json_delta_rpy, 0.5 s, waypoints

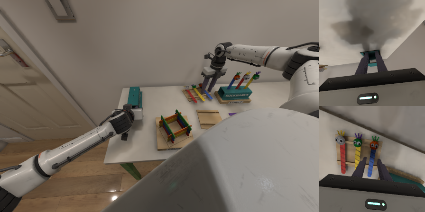R 406 -621 27, 0 0 -100, -33 -94 0, 42. L 550 -157 20, 68 -40 -61, 51 86 0, 26. Base. Head -35 48. Camera 134 -46 489, 54 -39 -75, -58 -82 0

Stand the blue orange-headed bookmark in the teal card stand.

{"right": {"position": {"x": -0.4, "y": 0.3, "z": -6.0}, "grip": 0.00}, "left": {"position": {"x": 4.7, "y": -2.5, "z": -12.1}}, "base": {"forward": -0.2, "left": 0.0, "turn_left": 0.0}}
